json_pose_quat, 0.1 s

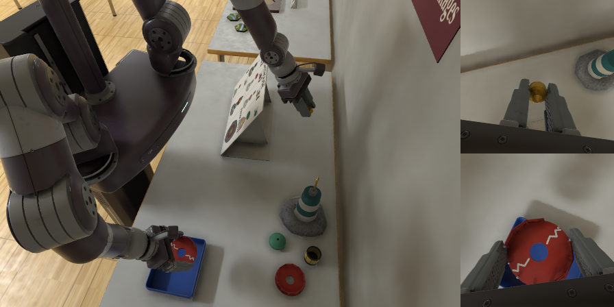R 247 -205 116, 39 39 -83, 71 -70 1, 87. L 450 272 303, 52 11 -85, -15 -97 -22, 24. Base. Camera 501 -413 917, -26 56 -78, 92 39 -3
{"right": {"position": [0.247, -0.205, 0.116], "rotation": [0.106, -0.882, -0.372, -0.269], "gripper": 0.087}, "left": {"position": [0.450, 0.272, 0.303], "rotation": [0.085, -0.956, 0.101, -0.260], "gripper": 0.024}, "base": [0.000, 0.000, 0.000]}

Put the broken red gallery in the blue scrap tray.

{"right": {"position": [0.229, -0.222, 0.086], "rotation": [0.100, -0.888, -0.362, -0.265], "gripper": 0.077}, "left": {"rotation": [0.086, -0.956, 0.101, -0.261], "gripper": 0.015}}
